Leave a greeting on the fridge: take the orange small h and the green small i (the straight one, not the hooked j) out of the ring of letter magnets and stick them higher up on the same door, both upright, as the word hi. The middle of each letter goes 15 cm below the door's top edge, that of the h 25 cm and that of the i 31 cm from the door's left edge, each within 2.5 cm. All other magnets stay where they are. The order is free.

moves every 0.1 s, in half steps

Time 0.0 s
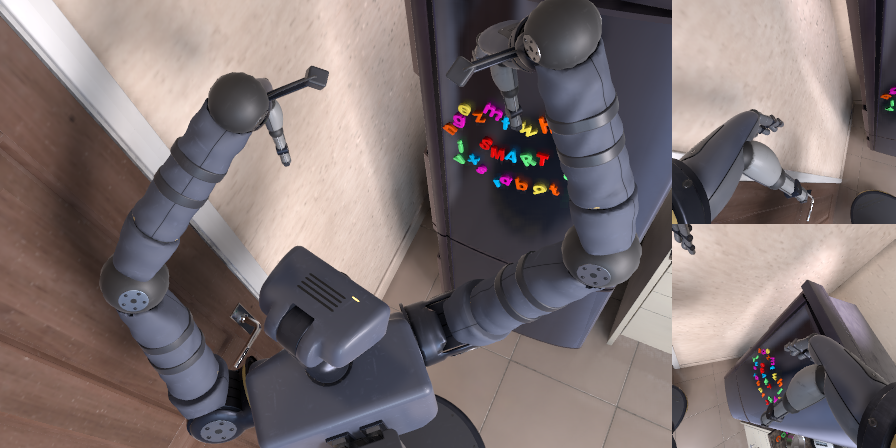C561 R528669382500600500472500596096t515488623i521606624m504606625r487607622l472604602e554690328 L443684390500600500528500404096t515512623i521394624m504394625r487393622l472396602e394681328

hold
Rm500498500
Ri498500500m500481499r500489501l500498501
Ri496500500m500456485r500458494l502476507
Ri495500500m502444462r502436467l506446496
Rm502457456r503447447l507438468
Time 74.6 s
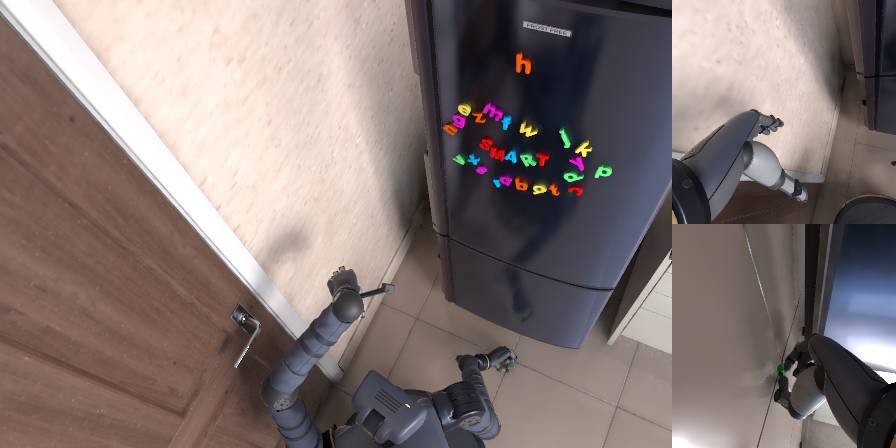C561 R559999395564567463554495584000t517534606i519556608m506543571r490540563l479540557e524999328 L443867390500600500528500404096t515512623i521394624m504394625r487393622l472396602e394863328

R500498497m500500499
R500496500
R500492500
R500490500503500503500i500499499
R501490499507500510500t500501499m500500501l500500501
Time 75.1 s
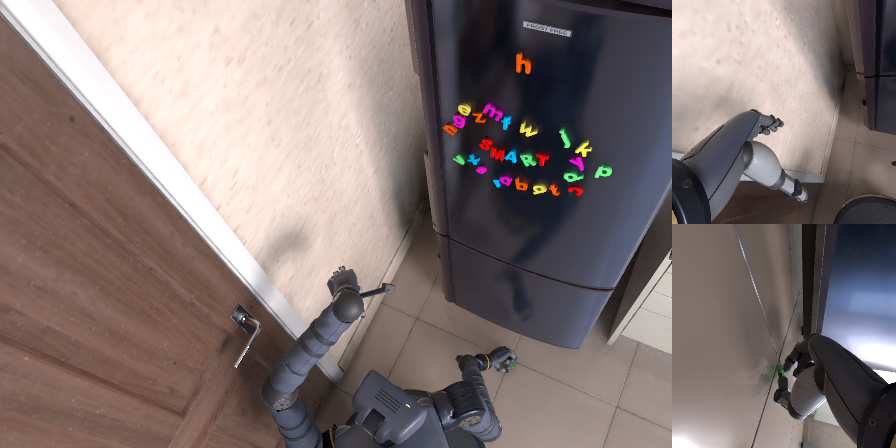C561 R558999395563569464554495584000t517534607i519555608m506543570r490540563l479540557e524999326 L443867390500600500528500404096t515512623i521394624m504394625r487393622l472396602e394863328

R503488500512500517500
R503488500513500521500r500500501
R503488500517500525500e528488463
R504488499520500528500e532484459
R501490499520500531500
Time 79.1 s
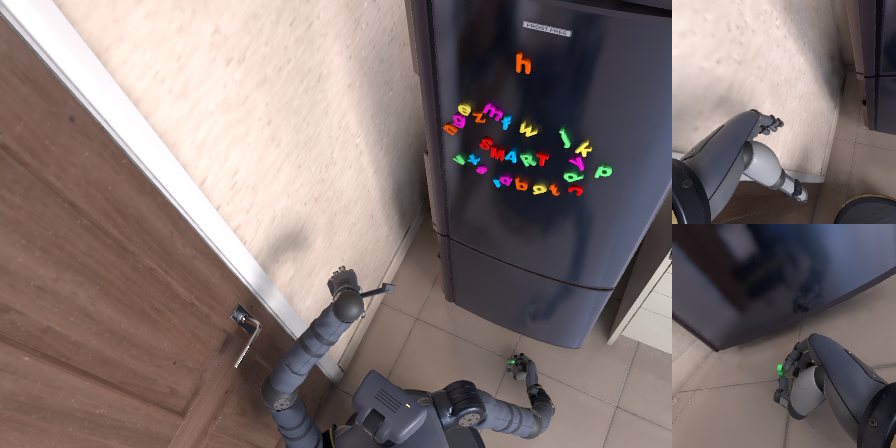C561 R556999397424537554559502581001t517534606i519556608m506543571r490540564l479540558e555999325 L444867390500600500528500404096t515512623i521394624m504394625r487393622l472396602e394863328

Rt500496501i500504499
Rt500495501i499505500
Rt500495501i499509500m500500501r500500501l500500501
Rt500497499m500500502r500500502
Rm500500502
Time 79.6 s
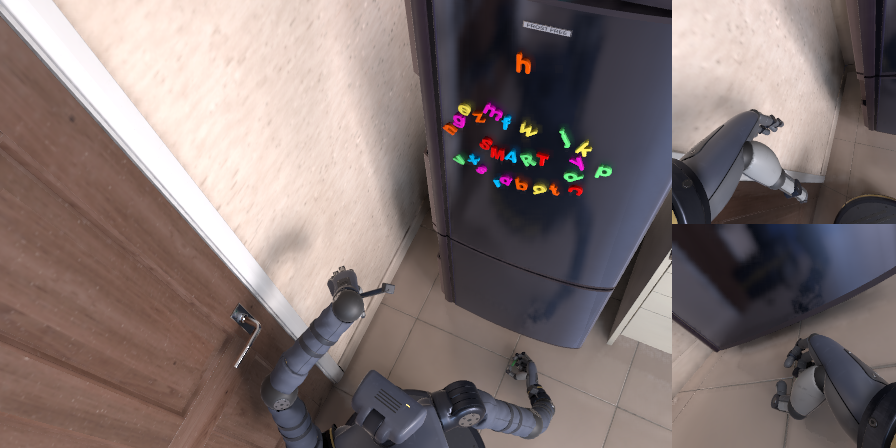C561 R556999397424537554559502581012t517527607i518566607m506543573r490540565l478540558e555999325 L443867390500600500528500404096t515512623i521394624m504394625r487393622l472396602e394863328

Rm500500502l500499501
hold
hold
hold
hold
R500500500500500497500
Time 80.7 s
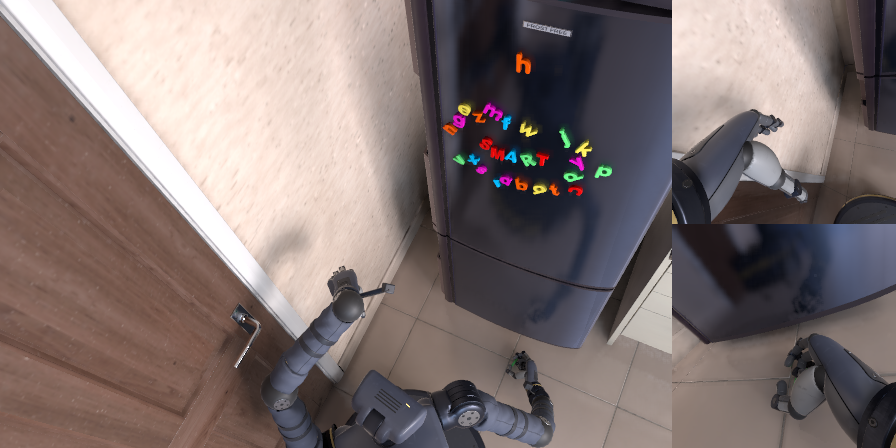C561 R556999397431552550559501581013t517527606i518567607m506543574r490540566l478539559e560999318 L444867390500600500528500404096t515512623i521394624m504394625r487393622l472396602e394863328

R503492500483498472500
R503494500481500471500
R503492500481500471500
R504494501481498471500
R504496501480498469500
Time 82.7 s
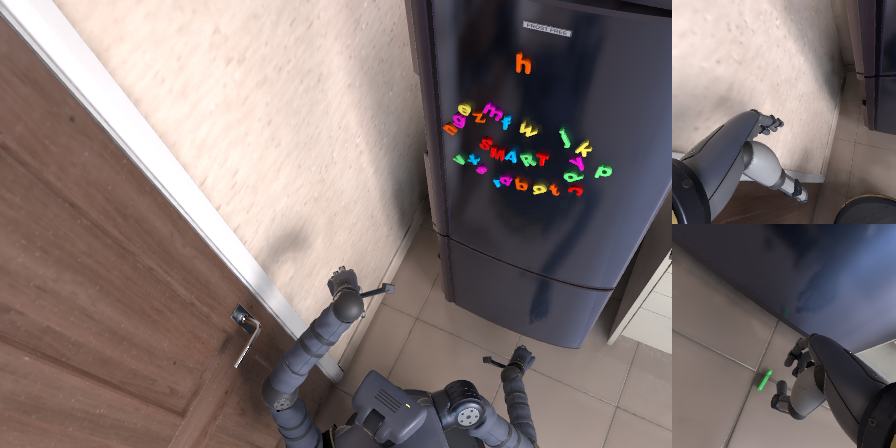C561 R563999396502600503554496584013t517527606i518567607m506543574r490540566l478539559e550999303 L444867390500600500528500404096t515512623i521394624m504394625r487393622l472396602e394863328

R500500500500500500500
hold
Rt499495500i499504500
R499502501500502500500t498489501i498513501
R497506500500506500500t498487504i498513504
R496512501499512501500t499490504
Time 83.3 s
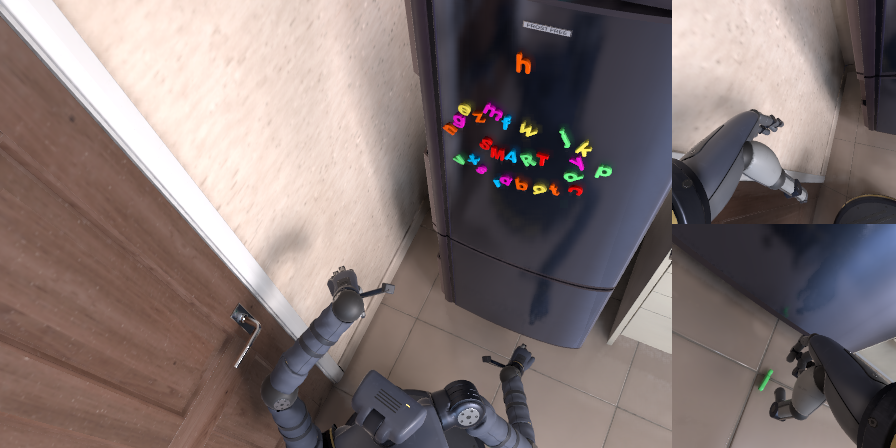C561 R562999396502600503557496582030t515516608i516579610m506543574r490540566l478539559e548999303 L443867390500600500528500404096t515512623i521394624m504394625r487393622l472396602e394863328

R493516502499516501500
R493516502499514501500
R493514502499512501500
R496510501500510500500
R499506501500506500500
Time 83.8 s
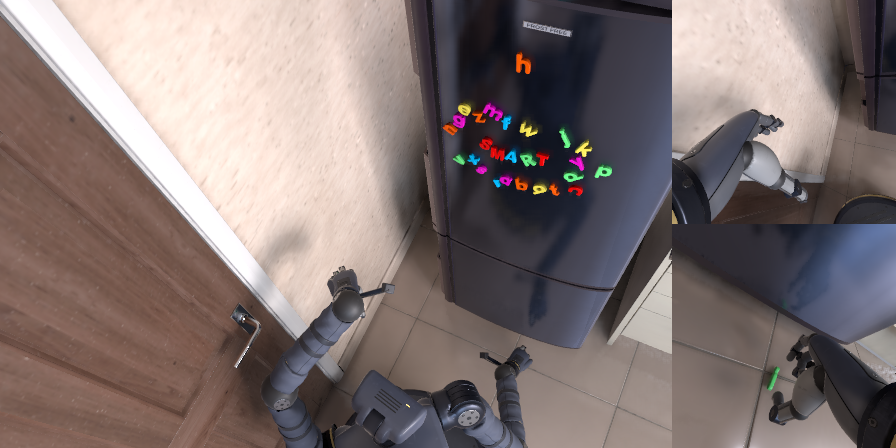C561 R561999397501600502566498575034t515513610i515580611m506543574r490540566l478539559e541999305 L443867390500600500528500404096t515512623i521394624m504394625r487393622l472396602e394863328

hold
hold
hold
R499500499497500497500t500501500i500499500
R499502499496500496500m500500499r500500499l501500499
R499502501493500490500m500501500r499500500l501500500
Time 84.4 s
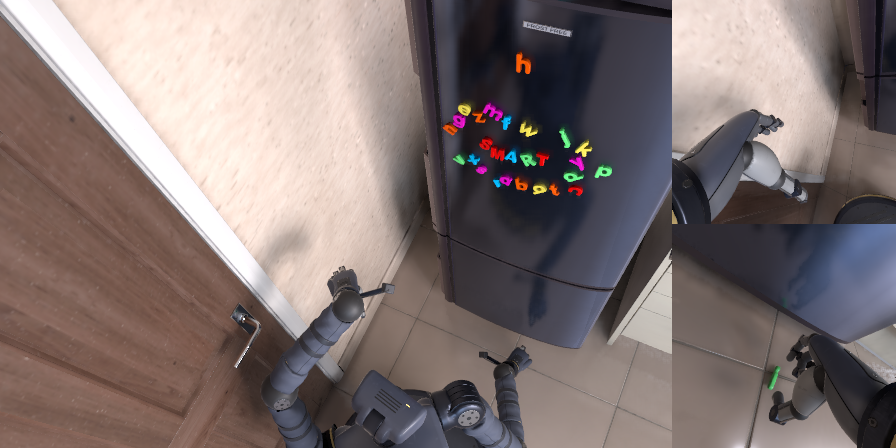C561 R561999396503600500567498575033t515513610i515580611m506543574r490540565l478539559e540999305 L443867390500600500528500404096t515512623i521394624m504394625r487393622l472396602e394863328

R499502501489502486500m500500499
R497504503484502482500m500500499r500500499l500500499
R499506501481500479500
R499506501478500476500m500500499
R497504503477500475500
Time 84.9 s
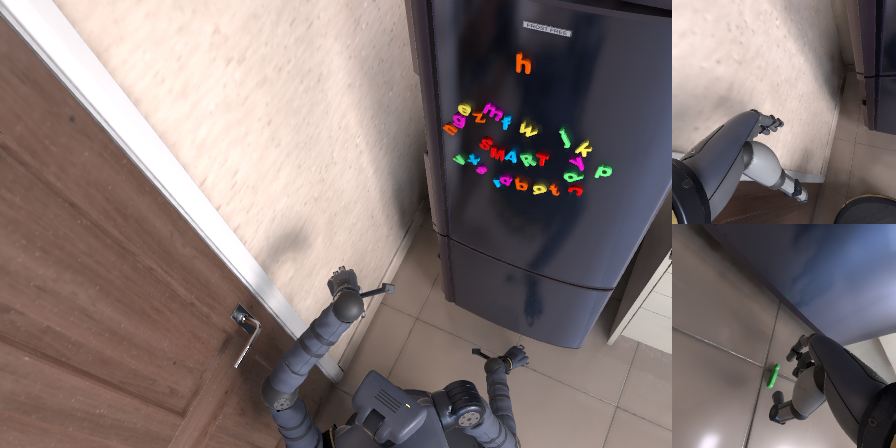C561 R561999396520597485567498574033t515514610i515580611m506543573r490540564l479539558e535999312 L443867390500600500528500404096t515512623i521394624m504394625r487393622l472396602e394863328

R496504501476500476500
R499504501478502476500
R499506501481502479500
R497504500484500482500
R497504500487500487500
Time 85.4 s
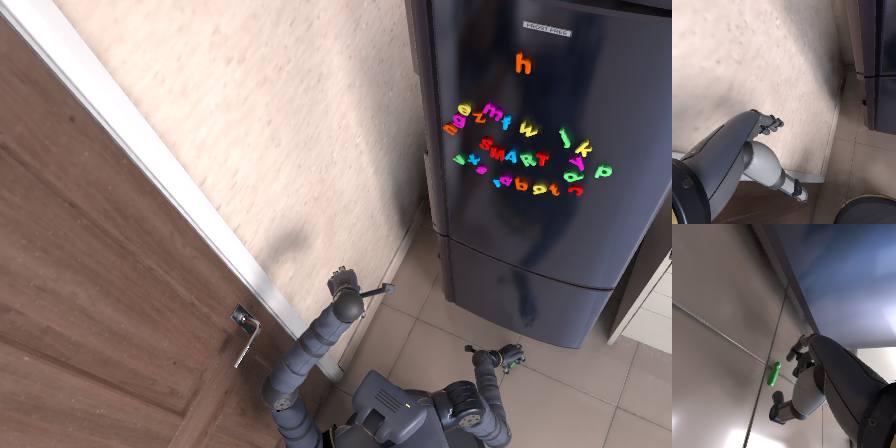C561 R561999396539586468567498574033t515514610i515580611m506544572r490540564l479539558e530999321 L443867390500600500528500404096t515512623i521394624m504394625r487393622l472396602e394863328

R499502501490500490500
R499502501493500493500
R500500500496500496500
R500500500
hold
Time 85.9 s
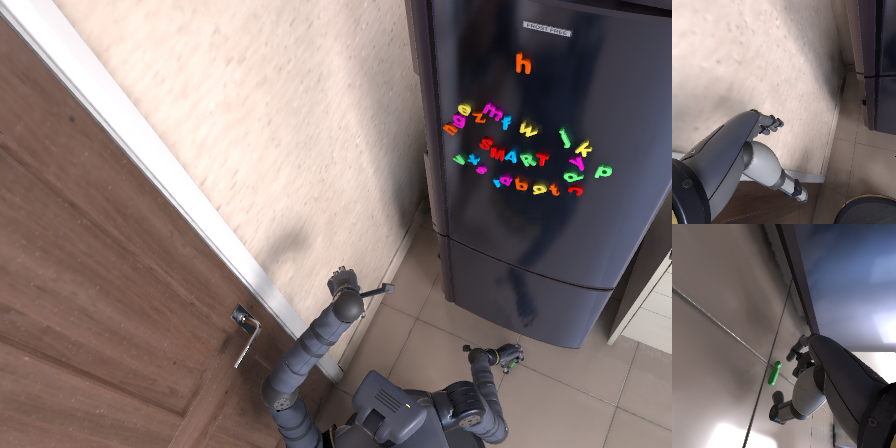C561 R561999396544582463567498574033t515514610i515580611m506544572r490540564l479539558e529999324 L443867390500600500528500404096t515512623i521394624m504394625r487393622l472396602e394863328

hold
R500506500t500501500i500499500m500500499r500500499
R500512500501500499500t500502500m500500498r500500498l500501499
R500514500r500501498l500501498
R501512501t500501500m500500498
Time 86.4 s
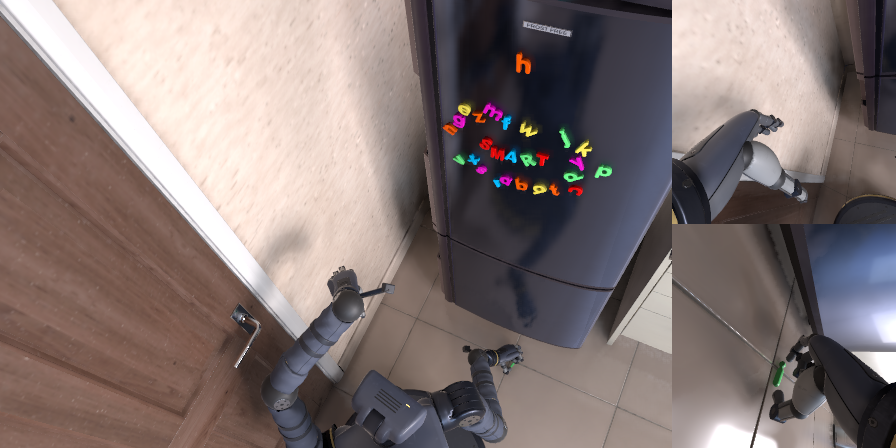C561 R561999396544582463567498574031t515515610i515579611m506544570r490541562l478540557e528999325 L443867390500600500528500404096t515512623i521394624m504394625r487393622l472396602e394863328

R501510501
R500506500
Rr500500499
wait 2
R500504500497500503500i500499499m500500499
R500504500494500506500l501500499
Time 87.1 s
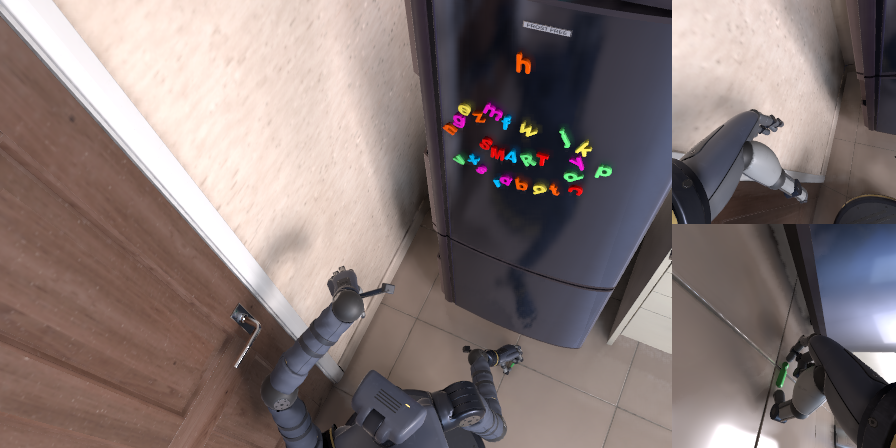C561 R561999396543582462567499574030t514516610i515579611m506544569r490541561l478540556e528999326 L443867390500600500528500404096t515512623i521394624m504394625r487393622l472396602e394863328

Rt501500500
R500504500
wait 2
R500502500t500501500i500499500r499500499
Rm500500499
hold
Rl500500499
hold
Rr500501499
hold
Rt501501500
Rt501502500i500498500m500500499
R499500499r500500499l500501499
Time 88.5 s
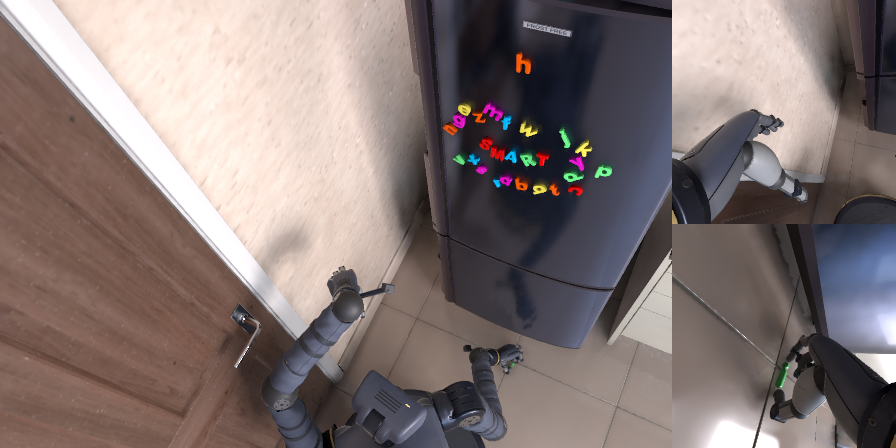C561 R561999396542582461567501574029t515516609i516578610m506544567r490542560l479540554e528999326 L443867390500600500528500404096t515512623i521394624m504394625r487393622l472396602e394863328

Rm500501498
Rt500501499m500501498r500501498l500501499
R500500500
Rm500500499
Rt500501500i500498499l501500499
hold
Ri500499499
hold
Rt501500498i501493499m500499509r500498508l500498507
hold
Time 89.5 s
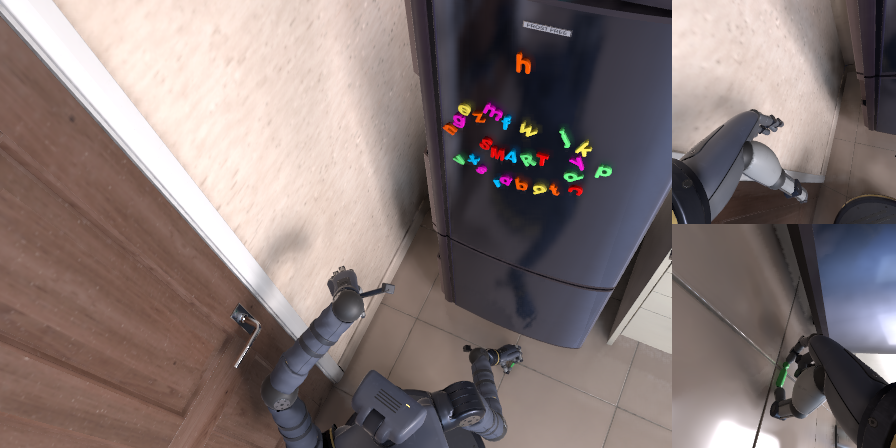C561 R561999396542582461567501574025t515519609i516574609m506544566r490542559l479540553e528999326 L443867390500600500528500404096t515512623i521394624m504394625r487393622l472396602e394863328

Ri501493499
Rt500503498i500499498
Rt500504499i500499498m500500498r500500498l501501498
Rm500500497r500500497
Rm500500497
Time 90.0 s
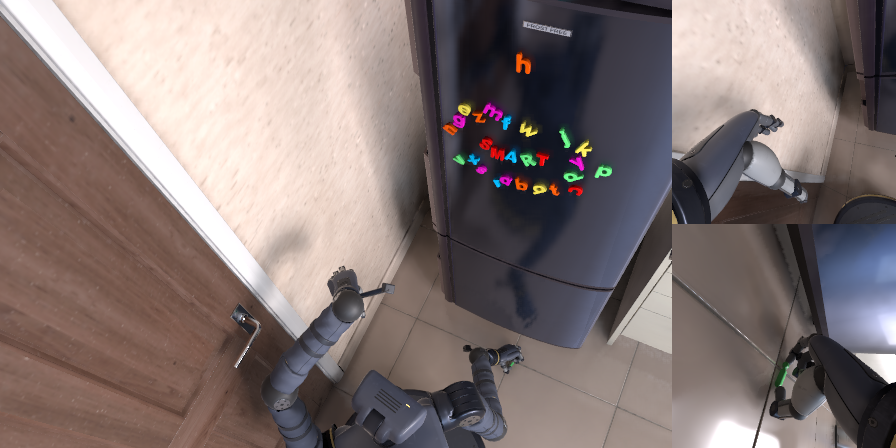C561 R561999396542582461567501574023t516520607i517572608m506543572r490541564l479540557e528999326 L443867390500600500528500404096t515512623i521394624m504394625r487393622l472396602e394863328

Rt500501499m500500497r500500497l500500498
Rr500501498
hold
hold
R500498500i500498500
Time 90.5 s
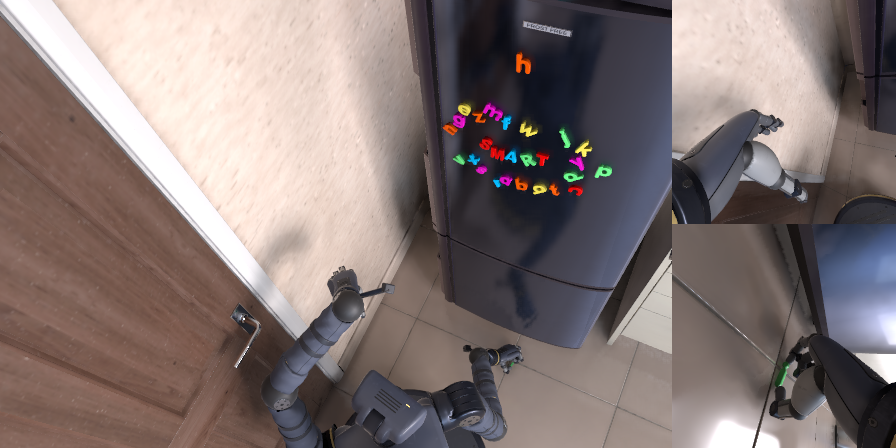C561 R561999396542582461567501574023t516520607i517572608m506543569r490541561l479540555e528999326 L443867390500600500528500404096t515512623i521394624m504394625r487393622l472396602e394863328

R500498500504500504500r500500501
R501498499510500510500m500500501l500500501
R503498497514500517500
R503498497519500521500
R503498497522500524500m500500501r500500501
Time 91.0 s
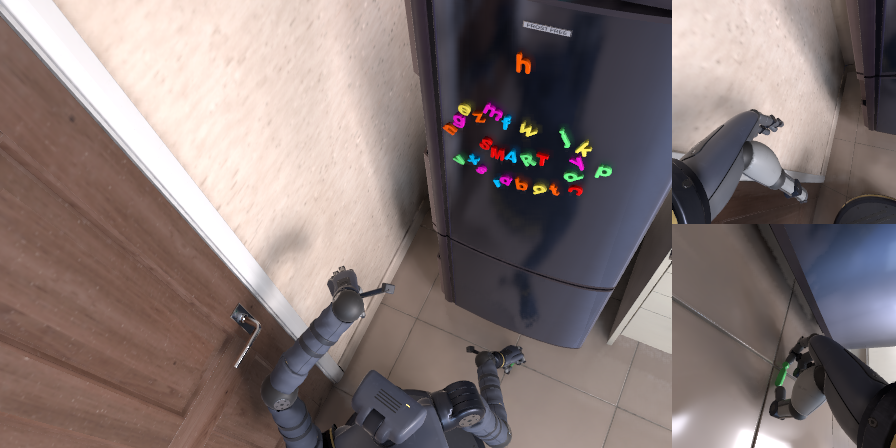C561 R561999396530591472567501575023t516520607i517572608m506543570r490541562l478540556e531999320 L443867390500600500528500404096t515512623i521394624m504394625r487393622l472396602e394863328

R504500496524500527500t499500500
R504500496526500528500t499500500
R504500496524500527500t500500499
R504498496524500527500t501500500l501500501
R506498497526500528500
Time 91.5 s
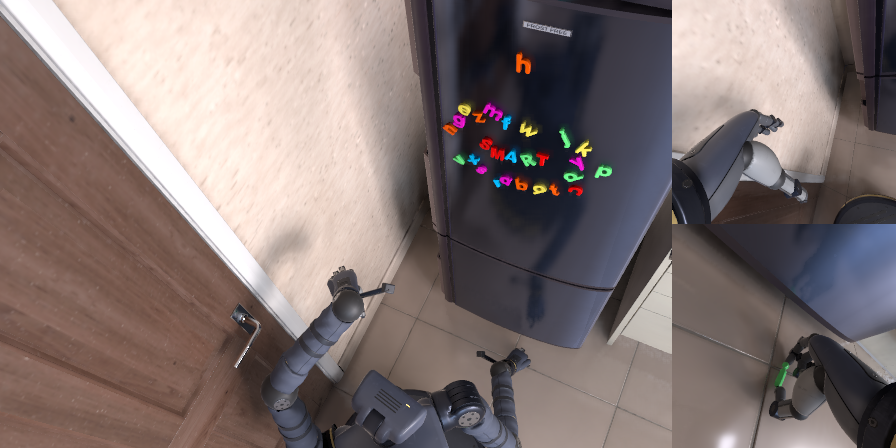C561 R561999396506600494566501575024t516519607i517572608m506543571r490541563l479540557e537999310 L443867390500600500528500404096t515512623i521394624m504394625r487393622l472396602e394863328

R503500497526500528500
R504502496524500527500
R504502496524500527500t499502499
R503502497526500528500
R503502497524500527500
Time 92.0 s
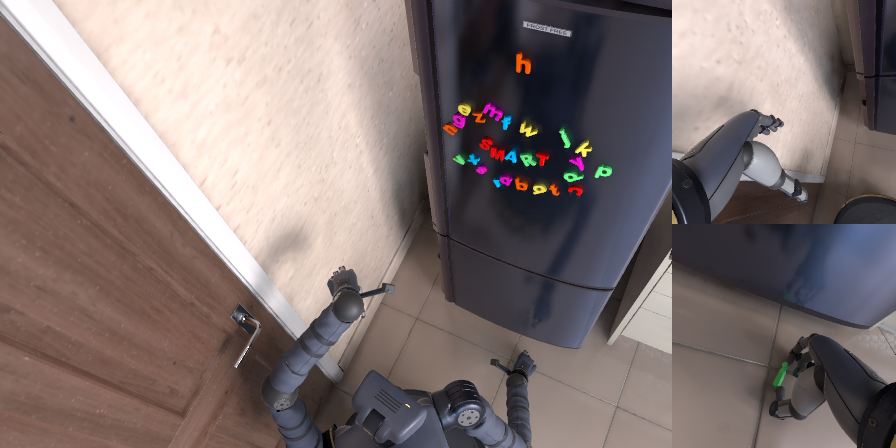C561 R561999396480596517566500575023t516520607i517572608m506543571r490541563l479540557e544999305 L443867390500600500528500404096t515512623i521394624m504394625r487393622l472396602e394863328

R503502497523500525500t500501500
R503502497520500522500
R503502497517500520500
R503502497513500515500
R501500499509500508500
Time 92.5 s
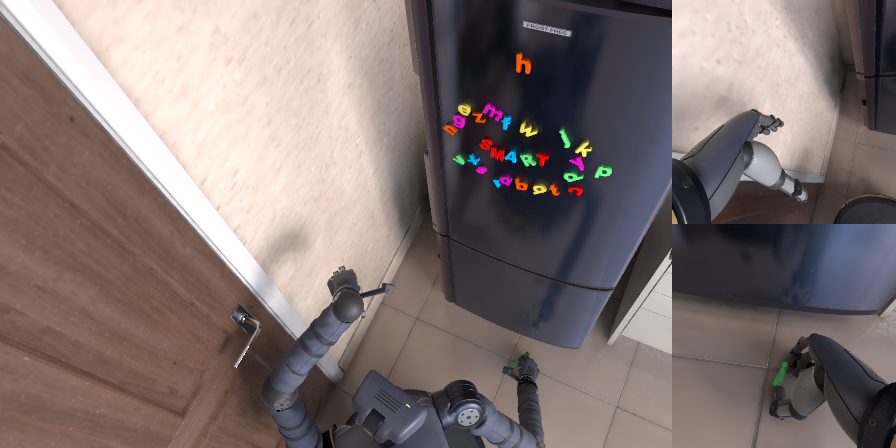C561 R561999396463587532566500575023t516520607i517572608m506543571r490541563l479540557e553999307 L444867390500600500528500404096t515512623i521394624m504394625r487393622l472396602e394863328

R500500500504500504500
hold
hold
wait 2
R500498500
R500496500i500499500
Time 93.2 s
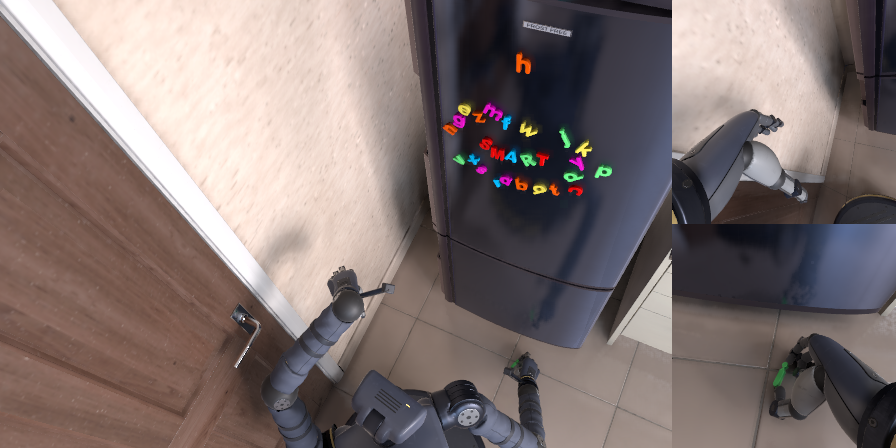C561 R561999396462587533566500575023t516520607i517572608m506543571r490541563l479540557e554999307 L443867390500600500528500404096t515512623i521394624m504394625r487393622l472396602e394863328

Rt500499500i500501500
Rt500498500i500502500
R500500500499500499500t499497500i500503500
R500500500496500496500t499496500i499505499
R497498500493500490500t500498500m500500502r500500502l500500501
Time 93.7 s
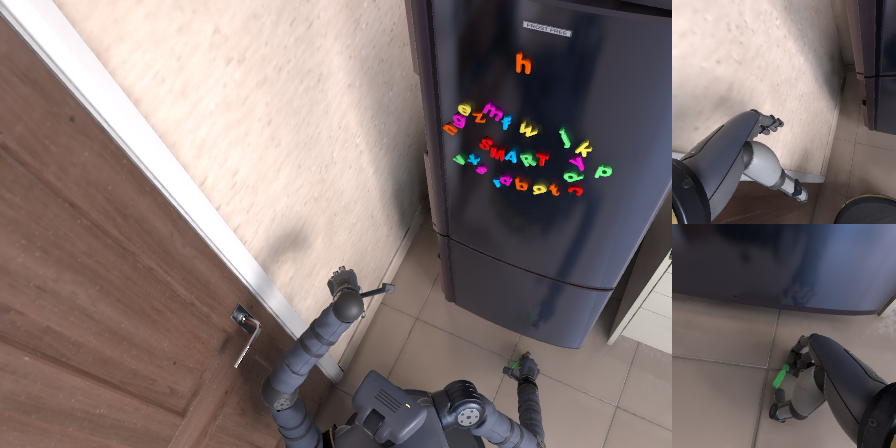C561 R562999396465588531566500575028t516516607i516576608m506543571r490541563l479540557e553999306 L444867390500600500528500404096t515512623i521394624m504394625r487393622l472396602e394863328

R497496503489500486500m500500503l500500502
R499496501483500480500i500501500
R499496501481500476500m500500502r500499501
R496498501480500475500r500499501l500499501
R497498503477500475500e460522503
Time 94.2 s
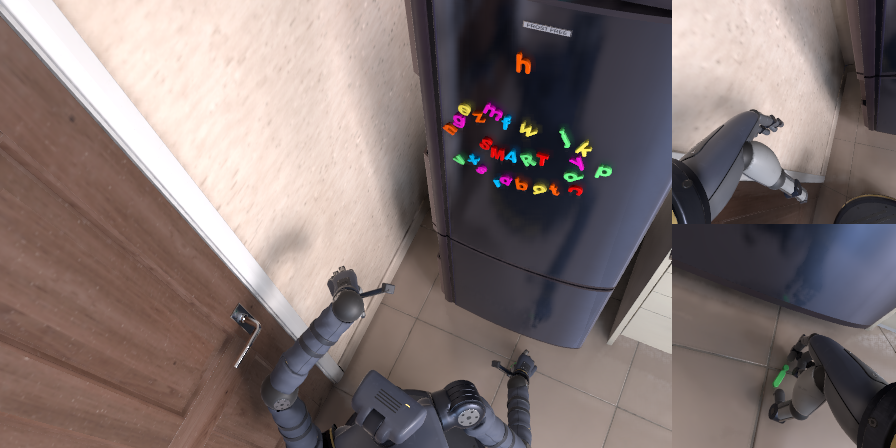C561 R561999396483597515566500575030t516516607i516578607m506543574r490540566l479539560e544999304 L443867390500600500528500404096t515512623i521394624m504394625r487393622l472396602e394863328

R497496503480502478500
R499498501484502479500
R497502503487500485500
R499502501490500487500
R499500501493500490500
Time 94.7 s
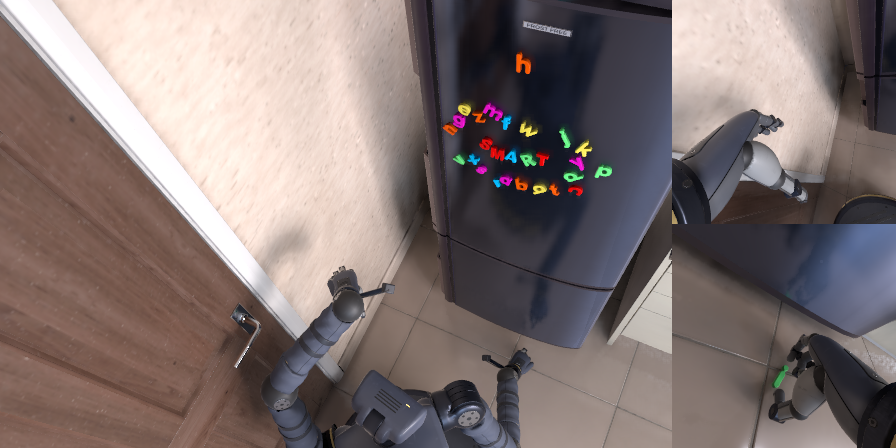C561 R562999395499600502566499575030t516516607i516578607m506543574r490540566l479539560e536999306 L444867390500600500528500404096t515512623i521394624m504394625r487393622l472396602e394863328

hold
R500500500499500499500
hold
hold
R499500501500504500500
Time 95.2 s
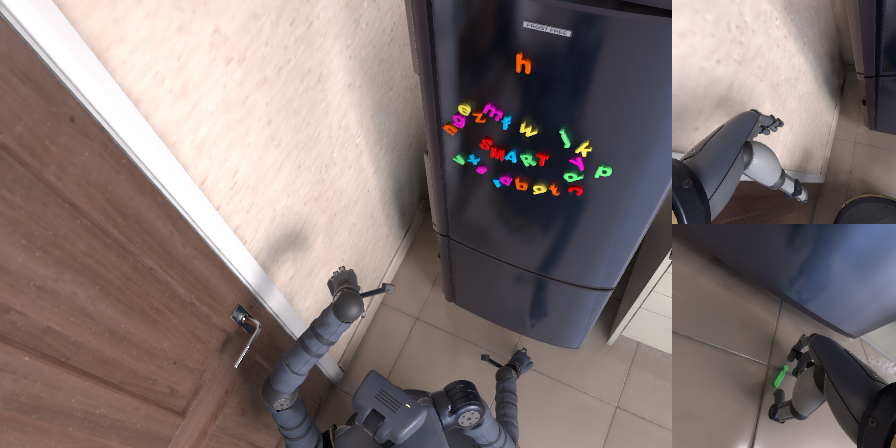C561 R562999395501600501567499575030t516516607i516578607m506543574r490540566l479539560e535999306 L443867390500600500528500404096t515512623i521394624m504394625r487393622l472396602e394863328

R497500500500508500500
R497502500499512501500e489506506
R497502500499518501500e494506509
R497502500499518501500
R497502500499516501500e493504510
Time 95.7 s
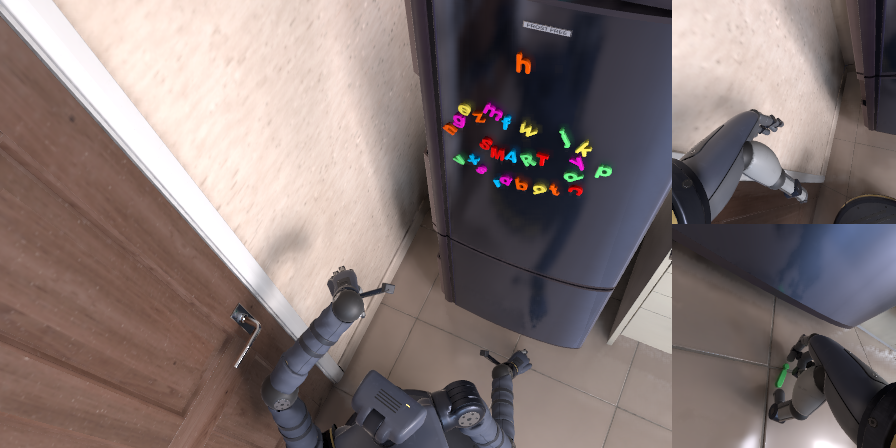C561 R561999395499600500576500565030t516516607i516578607m506543574r490540566l479539560e532999308 L443867390500600500528500404096t515512623i521394624m504394625r487393622l472396602e394863328

R499502501500512500500
R501502501500508500500
Re504502504
R500500500499504499500e511498503
R500500500e513496504
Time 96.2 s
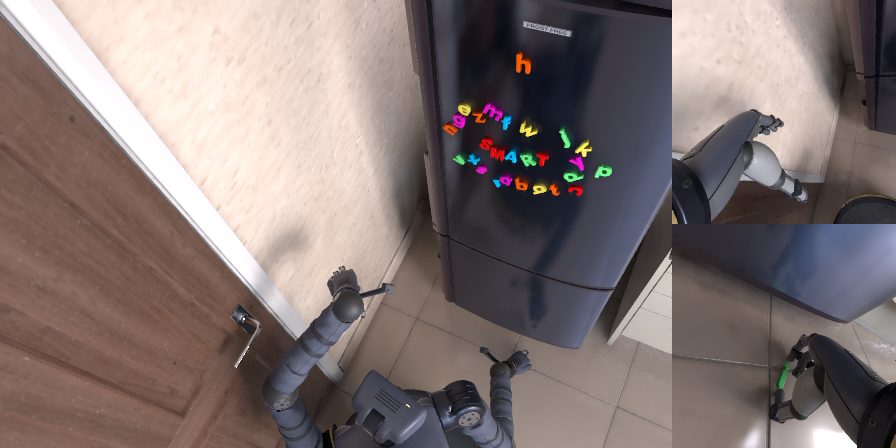C561 R561999396500600500580500560030t516516607i516578607m506543574r490540566l479539560e532999309 L443867390500600500528500404096t515512623i521394624m504394625r487393622l472396602e394863328

R500502500500502500500e511496503
R500504500500502500500
R500502500500502500500
hold
R500500500
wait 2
Rt500502499i500496500
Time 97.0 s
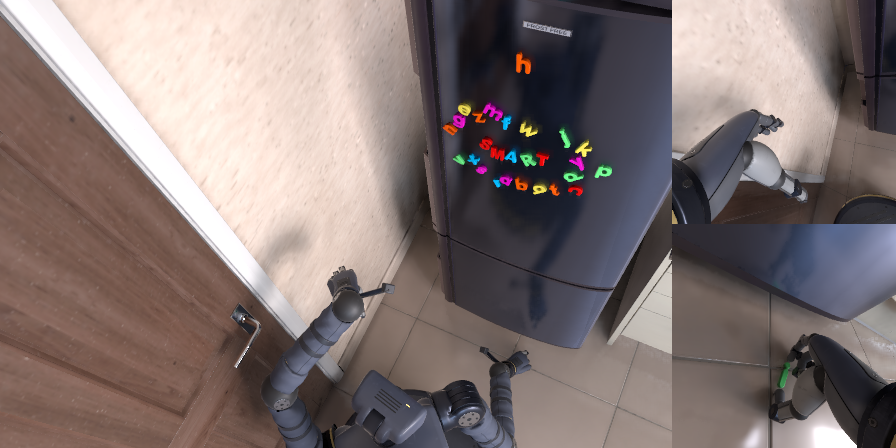C561 R561999396500600500581500559029t516516607i516578607m506543574r490540566l479539560e533999310 L443867390500600500528500404096t515512623i521394624m504394625r487393622l472396602e394863328

Rt500504499i500495500
Rt500505499
Rt501505500i501495500
Rt500501500i500499500
Ri500498499m500500498r500500498l500501498
Rm500500497r500500497
